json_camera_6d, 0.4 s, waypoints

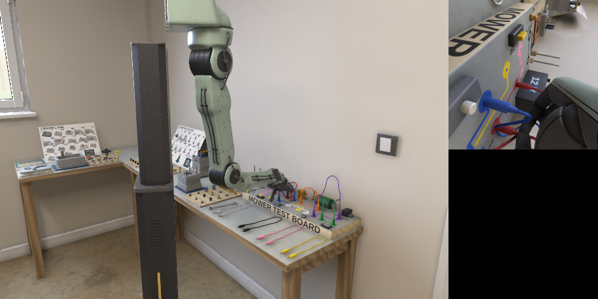R 340 209 1680, 78 39 49, -44 -21 87, 0, tips 23 48 129, 25 62 130, 8 54 76, -13 52 68. Base. Camera 671, 0 -97 -23
{"arm": {"position": [0.340, 0.209, 1.680], "rotation": [-0.441, 0.898, -0.009, -0.443, -0.209, 0.872], "gripper": 0.000, "thumb": [0.023, 0.048, 0.129], "index": [0.025, 0.062, 0.130], "middle": [0.008, 0.054, 0.076], "ring": [-0.013, 0.052, 0.068]}, "base": [0.000, 0.000, 0.000]}

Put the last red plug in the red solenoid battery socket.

{"arm": {"position": [0.340, 0.203, 1.679], "rotation": [-0.441, 0.898, -0.009, -0.443, -0.209, 0.872], "gripper": 0.000, "thumb": [0.026, 0.073, 0.111], "index": [0.030, 0.039, 0.113], "middle": [0.008, 0.054, 0.076], "ring": [-0.013, 0.052, 0.068]}, "base": [0.000, 0.000, 0.000]}
